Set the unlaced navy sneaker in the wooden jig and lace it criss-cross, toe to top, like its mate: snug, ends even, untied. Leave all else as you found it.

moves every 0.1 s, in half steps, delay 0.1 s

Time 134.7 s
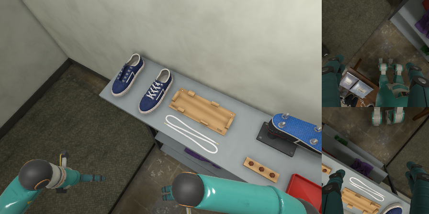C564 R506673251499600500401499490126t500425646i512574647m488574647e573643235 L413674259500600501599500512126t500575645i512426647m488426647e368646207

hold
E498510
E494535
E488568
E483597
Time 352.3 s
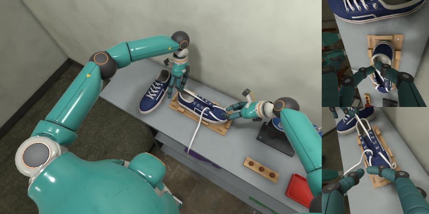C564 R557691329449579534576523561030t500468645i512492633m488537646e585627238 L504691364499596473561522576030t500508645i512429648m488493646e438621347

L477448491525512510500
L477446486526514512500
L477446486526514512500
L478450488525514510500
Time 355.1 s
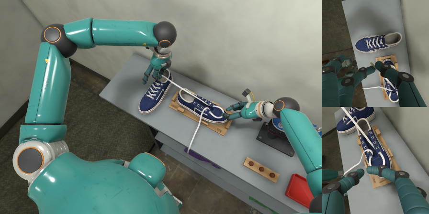C564 R557691329449579534576523561030t500468645i512492633m488537646e585628238 L481659363483598511573504569030t500508645i512429648m488493645e416593346

L446458516
L455464512
L466472510
L474478507
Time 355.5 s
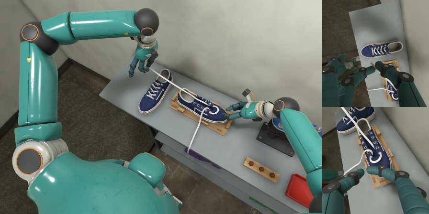C564 R557691329449579534576523561030t500468645i512492633m488537646e585628238 L470650366484598511573504569030t500508645i512429648m488493645e406590345

L480484506
L483486504
L488490503
L492494503
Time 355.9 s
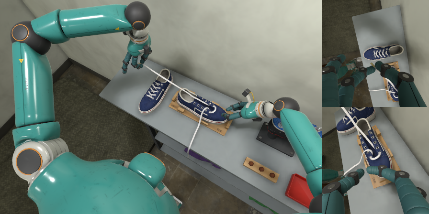C564 R557691329449579534576523561030t500468645i512492633m488537646e585628238 L465647367483598511573505569030t500508645i512429648m488493645e402589344

hold
L500498500
hold
hold
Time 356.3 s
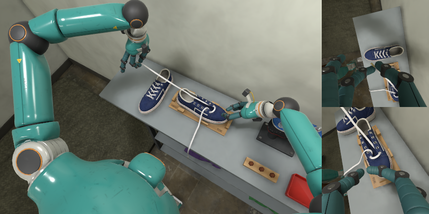C564 R557691329449579534576523561030t500468645i512492633m488537646e585628238 L465646367483598511573505569030t500508645i512429648m488493645e402589344

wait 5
L497498502
L494496502
L492494503
L494494502
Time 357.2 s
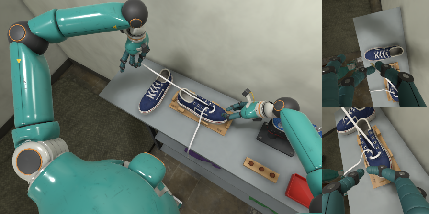C564 R557691329449579534576523561030t500468645i512492633m488537646e585628238 L464646368483598511573505569030t500508645i512429648m488493645e401588344

hold
hold
L500500500
hold
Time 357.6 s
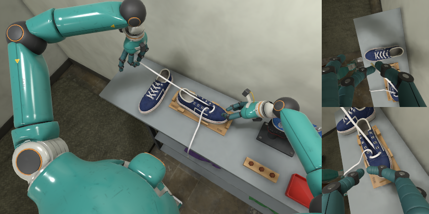C564 R557691329449579534576523561030t500468645i512492633m488537646e585628238 L463645368483598511573505569030t500508645i512429648m488493645e401588344

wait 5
L496508500499500498500
R498498501 L491518501498500497500
R489496505501498502500 L483534504496500493500
R479490511502496503500 L477546505495500492500
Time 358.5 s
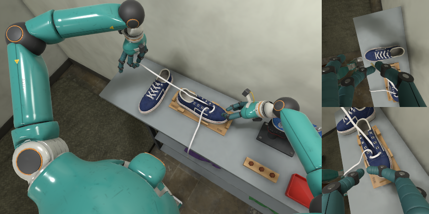C564 R556691330449579534576523561030t500468645i512492633m488537646e584628238 L462649368486599509573504568030t500508645i512429648m488493645e398590345

R461482518505496504500 L472558508492498488500e461522501
R445474525508494505500 L471564507491498487500
R432470531509492506500 L468568506491500487500
R422470538510492508500e484498534 L468568506491500487500
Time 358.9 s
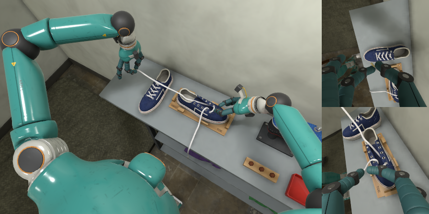C564 R545686335444575535572523566030t500468645i512492633m488537646e583628242 L456662369494600504573502569030t500508645i512429648m488493645e388596345

R417474541511490510500e480500539 L469568508491500487500
R414482540511490510500 L469566508492500488500
R415488542513492509500 L471562507492500488500
R414490540513492509500 L475552506494498490500
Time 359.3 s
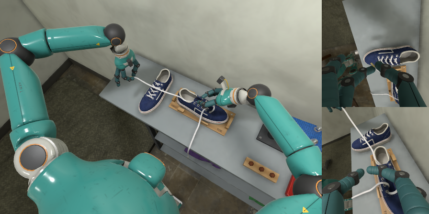C564 R526681344437569537566521572030t500468645i512492633m488537646e578629251 L449677371503600498573499569030t500508645i512429648m488493645e380602344

R414492540513490509500 L483538504496498493500
R414494540513492509500e464520544 L489524502497500495500
R413500539513492509500e461520544 L494512502
R414504536515492509500e459528540
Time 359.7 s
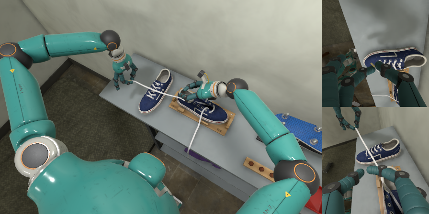C564 R508680353431561538559519578030t500468645i512492633m488537646e570634261 L447683371507600495572498569030t500508645i512429648m488493645e377605343

R415516530515492509500e459538536
R416524525513492509500
R424532518512494507500
R435530513512496507500
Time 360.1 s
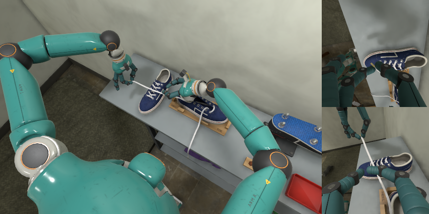C564 R490685359425553539553514583030t500468645i512492633m488537646e561643268 L447683371507600495572498569030t500508645i512429648m488493645e377605343

R454524506509496506500
R469516503
R487508501503500501500
R496504500
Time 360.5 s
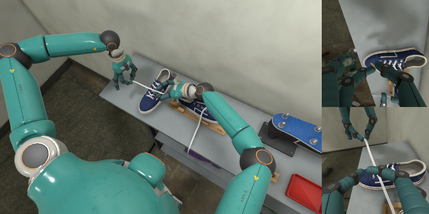C564 R482688360423549540552512585030t500468645i512492633m488537646e556648269 L447683371507600495572498569030t500508645i512429648m488493645e377605343

hold
hold
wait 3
R501508502502504499500
R500518504502510496500
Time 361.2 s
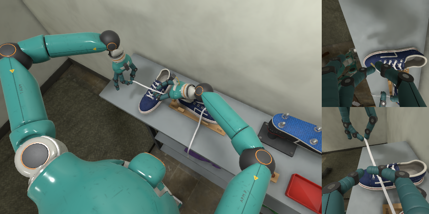C564 R482689360423549541552512585030t500468645i512492633m488537646e556648269 L447683371507600495572498569030t500508645i512429648m488493645e377605343

R500532507504520495500
R499540510506524494500
R499540510504520495500
R497530514502514496500
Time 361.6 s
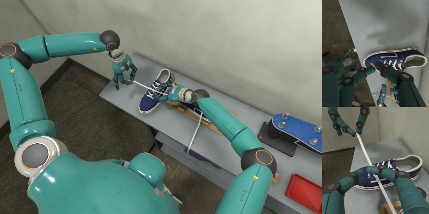C564 R482696362431550552564507577030t500468645i512492633m488537646e557648269 L447683371507600495572498569030t500508645i512429648m488493645e377605343

R495524518501508497500
R496520519
R498516515
R499510510
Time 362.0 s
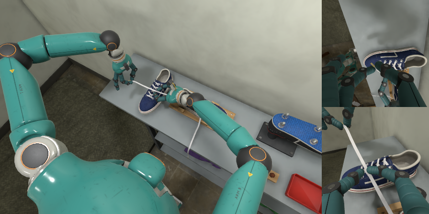C564 R482701365435551556567506574030t500468645i512492633m488537646e554649270 L447683371507600495572498569030t500508645i512429648m488493645e377605343

hold
hold
hold
hold
hold
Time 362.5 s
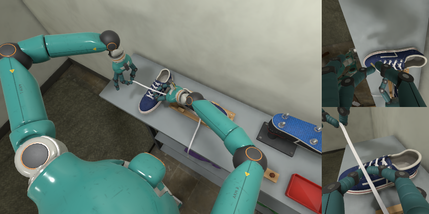C564 R482702366435551556567506574030t500468645i512492633m488537646e553651271 L447683371507600495572498569030t500508645i512429648m488493645e377605343

hold
Rt500503501
hold
Rt500503501
Rt500505501
Rt500505500
Rt500506500
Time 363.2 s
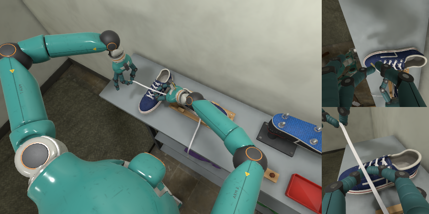C564 R482702366435551556567506574025t500472646i512492633m488537646e553651271 L447683371507600495572498569030t500508645i512429648m488493645e377605343

Rt500506499
Rt500506499
Rt500506499
Rt500505500
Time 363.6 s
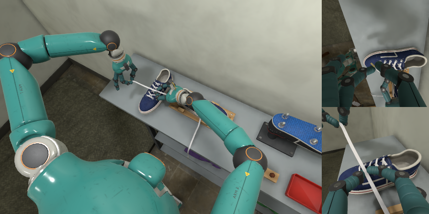C564 R482702366435551556567506574018t500479646i512492633m488537646e553651271 L447683371507600495572498569030t500508645i512429648m488493645e377605343

Rt500504500
hold
Lt500505501m500495501
Li500499499
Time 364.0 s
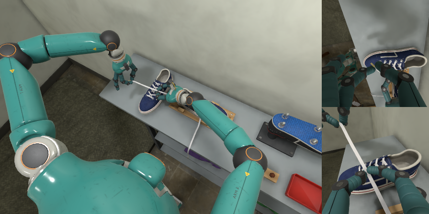C564 R482702366435551556567506574015t500483646i512492633m488537646e553651271 L447683371507600495572498569030t500508645i512429648m488493646e377605343

Lm500496501
hold
hold
hold
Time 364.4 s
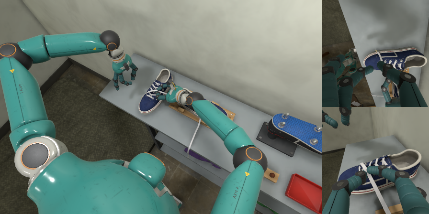C564 R482702366435551556567506574015t500483646i512492633m488537646e553651271 L447683371507600495572498569037t500513646i512428647m488489646e377605343

hold
hold
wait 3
R504492500497502499500e505480504 L498498501
R510480496494504499500e513460506 L497494502
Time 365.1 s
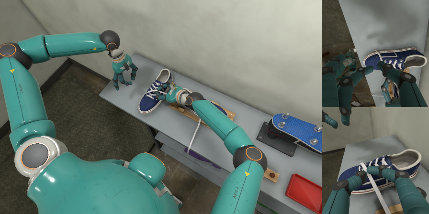C564 R482702366435551556568506574015t500483646i512492633m488537646e553649271 L447683371507600495572498569037t500513646i512428647m488489646e377605343

R517464494492506498500e520438506 L495490503
R524454489486508497500 L493488504
R534434486482510495500 L492486505
R538422481477512493500 L490486506
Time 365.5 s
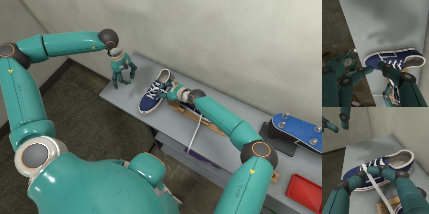C564 R486693365439557555572510569015t500483646i512492633m488537646e558632272 L445680372508600495572498569037t500513646i512428647m488489647e376604342

R543414478474514493500 L492486505
R549412476473514491500 L493486504
R554416470473514491500 L497490502
R557422463474516493500e512408466 L498494501
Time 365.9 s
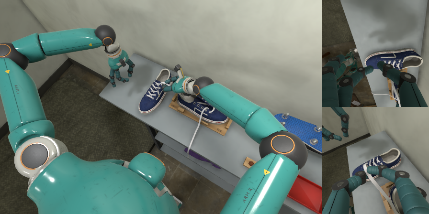C564 R496675360448569550579518558015t500483646i512492633m488537646e561608268 L444677373507600495572498569037t500513646i512428647m488489646e375603342

R561432459477516493500e515418460 L498496501
R565440454479516492500 L500494500
R572452445477516491500
R574454441479516492500 L504496500
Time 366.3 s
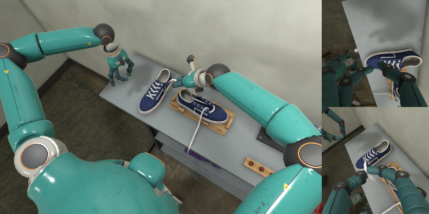C564 R508662351456578544586522546015t500483646i512492633m488537646e564596261 L443677373507600495572498569037t500513646i512428647m488489647e375603342

R576458440479516492500 L512498500502498499500
R574460441480514491500e517458444 L523500499501498497500
R567464445483512492500e513462449 L539502499500496496500
R561470451486512492500e511472455 L553504497501496494500
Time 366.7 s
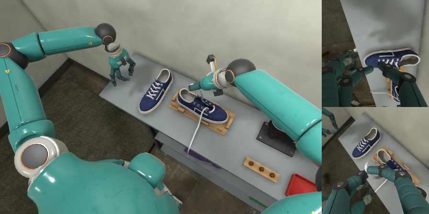C564 R526652336467587536592523531015t500483646i512492633m488537646e570584246 L447676373509600496571497570037t500513646i512428647m488489647e378603343

R552476459487510494500e510482463 L571508495503494493500
R542476469491506496500e507486470 L585506496502492492500
R533486477494504499500 L594510495502492492500
R525492484497502499500 L599512496504492491500e569508520
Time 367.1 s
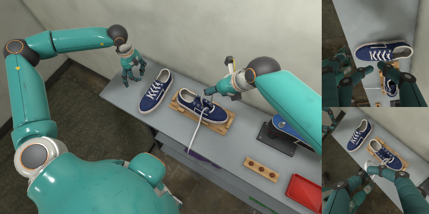C564 R535647328471591531595522523014t500483646i512492633m488537646e571581240 L461677372513599497568493573037t500513646i512428647m488489647e386604346

R520494487499500498500 L604512495502492489500e572506516
R519494488499502498500 L601512495502492489500
R522496486495504496500 L601510495502492489500
R527500483492508495500 L601510495502492489500
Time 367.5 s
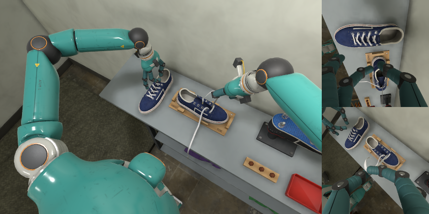C564 R541646325473592530595521521015t500483646i512492634m488537646e573581236 L486680371521598500562487577037t500513646i512428647m488489647e406607351

R536506482490512492500 L601512495502490489500
R542510480486516490500 L601512495502490489500
R547512477484520486500 L600514493502492489500
R552516474481524486500e492486498 L594518495501494490500
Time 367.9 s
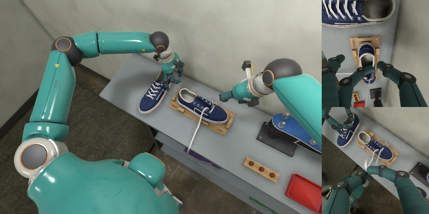C564 R549647320481595524598517510015t500483646i512492634m488537646e573579234 L508683371529596503556481581037t500513646i512428647m488489647e423612350

R557524471483522487500e494490499 L581522496501494490500
R559530470485518488500 L566526496502494492500
R559536467488514489500 L550528497501496494500
R553538471493510493500 L535526499502496496500
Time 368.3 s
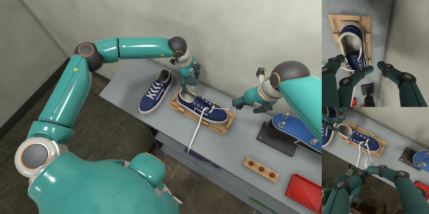C564 R562653314493599514599508493015t500483646i512492634m488537646e573579233 L524688370534594504551478583037t500513646i512428647m488489647e435618348

R536540482495506496500 L521522499501498497500
R515538493 L509518499
R488532510 L501510502
R465526527
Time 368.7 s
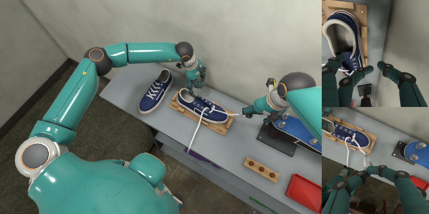C564 R568661310496599511599505489015t500483646i512492634m488537646e575582234 L528692370535593505550477584037t500513646i512428647m488489647e438620347

R442518544e472496556
R429516552
R426514554
R431518549
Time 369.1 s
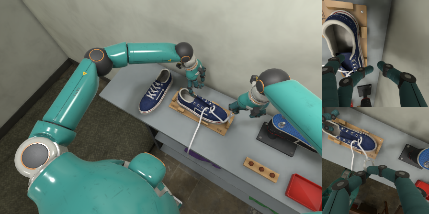C564 R555665320496599511599505489015t500483646i512492634m488537646e568582247 L528692370536593505550477584037t500513646i512428647m488489647e438620347

R446516542
R457518532
R469520522
R481518515e485504521
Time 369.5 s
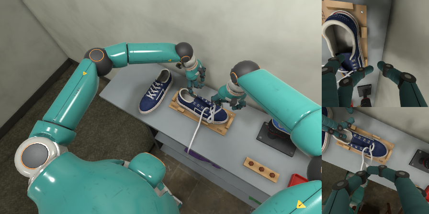C564 R544669328496599511599505489015t500483646i512492634m488537646e563584256 L528692370535593505550477584037t500513646i512428647m488489647e438620347

R489514509
R495510503
R498508501
R500506500
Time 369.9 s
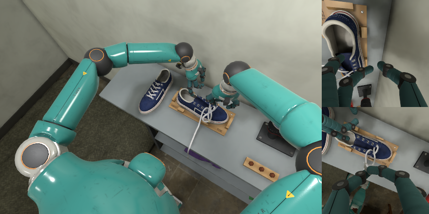C564 R542672330496599511599505489015t500483646i512492634m488537646e562585258 L528692370535593505550477584037t500513646i512428647m488489647e438620347

hold
hold
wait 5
R498494501
R498486504
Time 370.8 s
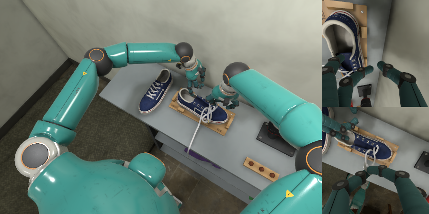C564 R542673330496599511599505489015t500483646i512492634m488537646e562585258 L528692370535593505550477584037t500513646i512428647m488489647e438620347

R496476505
R493468507
R491460513
R489454516
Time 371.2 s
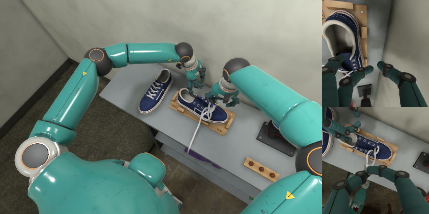C564 R541667331496599511599505489015t500483646i512492634m488537646e560583258 L528692370535593505550477584037t500513646i512428647m488489647e438620347

R488448522
R487448527
R486452530e471488518
R491458530
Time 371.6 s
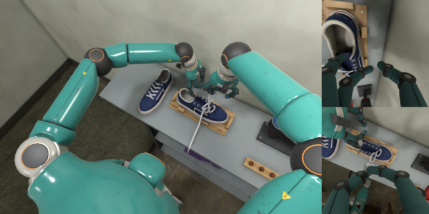C564 R538656337496599511599505489015t500483646i512492634m488537646e556580260 L528692370535593505550477584037t500513646i512428647m488489647e438620347

R491466527
R493476523
R496484517
R498490511
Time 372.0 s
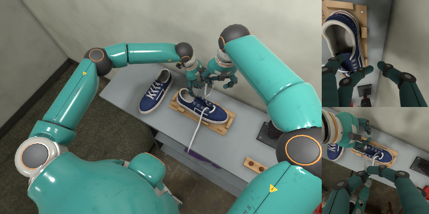C564 R537649342496599511599505489015t500483646i512492634m488537646e552580263 L528692370535593505550477584037t500513646i512428647m488489647e438620347

hold
hold
hold
hold
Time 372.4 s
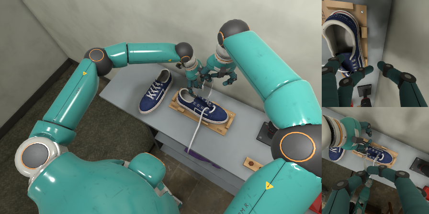C564 R536648343496599511599505489015t500483646i512492634m488537646e551581264 L528692370535593505550477584037t500513646i512428647m488489647e438620347

R500498500
hold
hold
hold
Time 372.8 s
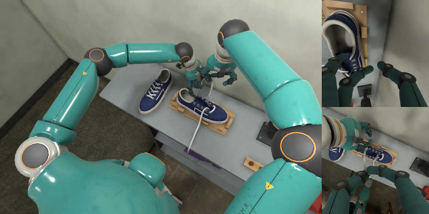C564 R536648343496599511599505489015t500483646i512492634m488537646e551580264 L528692370535593505550477584037t500513646i512428647m488489647e438620347

hold
hold
hold
hold
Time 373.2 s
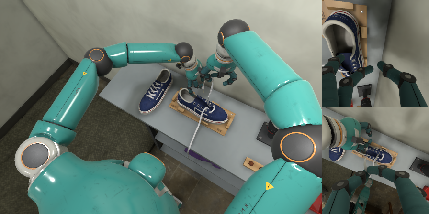C564 R536648343496599511599505489015t500483646i512492634m488537646e551580264 L528692370535593505550477584037t500513646i512428647m488489647e438620347

hold
hold
hold
hold
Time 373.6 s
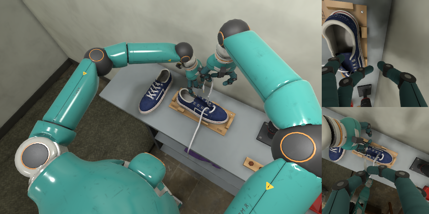C564 R536648343496599511599505489015t500483646i512492634m488537646e551580264 L528692370535593505550477584037t500513646i512428647m488489647e438620347

hold
hold
hold
hold
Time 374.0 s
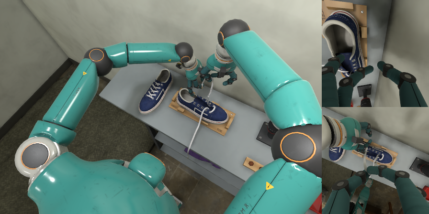C564 R536648343496599511599505489015t500483646i512492634m488537646e551580264 L528692370535593505550477584037t500513646i512428647m488489647e438620347

hold
hold
hold
hold
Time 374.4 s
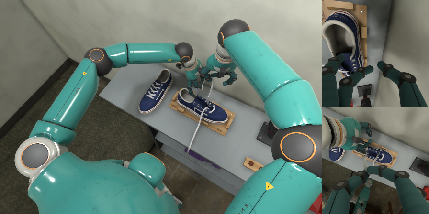C564 R536648343496599511599505489015t500483646i512492634m488537646e551580264 L528692370535593505550477584037t500513646i512428647m488489647e438620347

hold
hold
hold
hold
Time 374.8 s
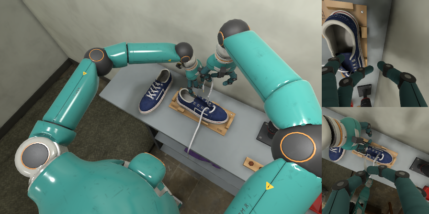C564 R536648343496599511599505489015t500483646i512492634m488537646e551580264 L528692370535593505550477584037t500513646i512428647m488489647e438620347

hold
hold
hold
hold
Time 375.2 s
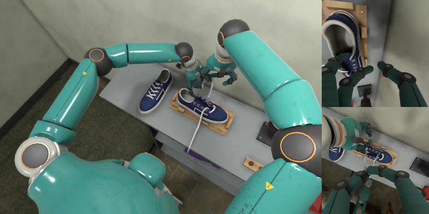C564 R536648343496599511599505489015t500483646i512492634m488537646e551580264 L528692370535593505550477584037t500513646i512428647m488489647e438620347

hold
hold
hold
hold
